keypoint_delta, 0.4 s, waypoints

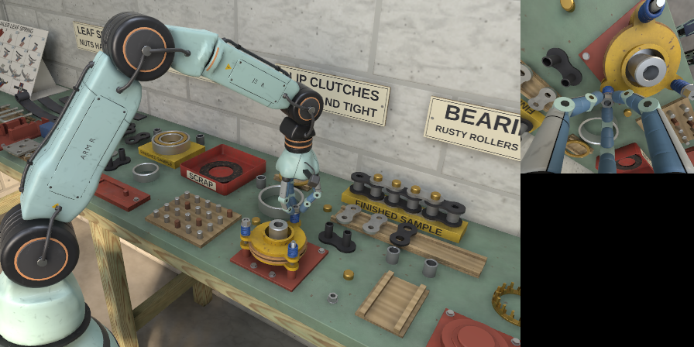R 85 595 903, 1 100 0, -98 1 21, 16, tips 0 -16 147, 14 8 147, -14 8 147. Base. Camera 707, 0 49 87, 100 0 0

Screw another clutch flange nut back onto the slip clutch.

R501500499479500495517499506t500509495i487493494m512493494 B500501500
